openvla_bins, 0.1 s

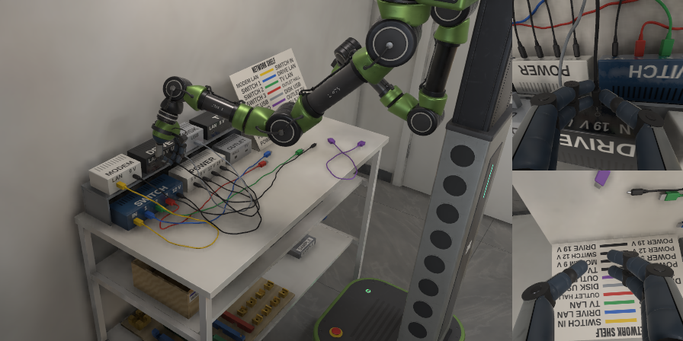R 272 -298 2055, -39 62 68, -58 41 -71, 25, tips 0 -21 146, 12 20 146, -12 21 147. L -264 -34 1695, 6 76 65, -69 50 -52, 5, tips 0 10 144, 12 -12 146, -12 -12 146. Base. Camera 1764, 3 -86 -51

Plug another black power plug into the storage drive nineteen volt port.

128 128 128 128 128 128 50 128 128 128 128 128 128 128 128 128 127 128 129 128 128 128 0 128 128 128 128 128 128 128 128 128 128 128 128
